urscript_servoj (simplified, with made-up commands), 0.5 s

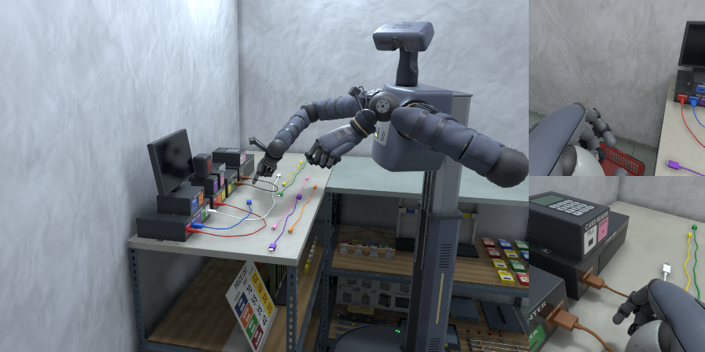R joints 74 49 -100 104 -140 103 -7, 536 -351 55, 45 -12 -88, -23 -97 2, 20, tips 15 22 124, 15 72 125, 6 44 74, -10 40 65, -22 40 59. L joints 121 107 -97 133 -91 68 -121, 398 359 310, 17 -47 -86, -94 -34 0, 15, tips 17 -26 106, 17 -68 108, 7 -44 74, -10 -40 66, -21 -39 60. Torso joints 767. Base. Camera 638 1543 636, -7 -96 -29, -100 7 0
right: servoj([1.2946, 0.8604, -1.7470, 1.8189, -2.4494, 1.7912, -0.1267])
right: rq_move(201)
right: set_thumb([0.015, 0.022, 0.124])
right: set_index([0.015, 0.072, 0.125])
right: set_middle([0.006, 0.044, 0.074])
right: set_ring([-0.010, 0.040, 0.065])
right: set_little([-0.022, 0.040, 0.059])
left: servoj([2.1193, 1.8638, -1.6857, 2.3204, -1.5949, 1.1924, -2.1138])
left: rq_move(215)
left: set_thumb([0.017, -0.026, 0.106])
left: set_index([0.017, -0.068, 0.108])
left: set_middle([0.007, -0.044, 0.074])
left: set_ring([-0.010, -0.040, 0.066])
left: set_little([-0.021, -0.039, 0.060])
set_torso([0.767])
set_base([0.000, 0.000, 0.0000])

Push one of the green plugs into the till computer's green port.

right: servoj([1.3404, 0.9941, -1.8077, 1.8331, -2.6095, 1.4390, -0.4421])
right: rq_move(205)
right: set_thumb([0.015, 0.023, 0.124])
right: set_index([0.015, 0.070, 0.125])
right: set_middle([0.006, 0.044, 0.073])
right: set_ring([-0.010, 0.040, 0.066])
right: set_little([-0.022, 0.040, 0.060])
left: servoj([2.1188, 1.8625, -1.6862, 2.3210, -1.5971, 1.1920, -2.1115])
left: set_ring([-0.010, -0.040, 0.065])
set_base([0.000, 0.000, 0.0002])
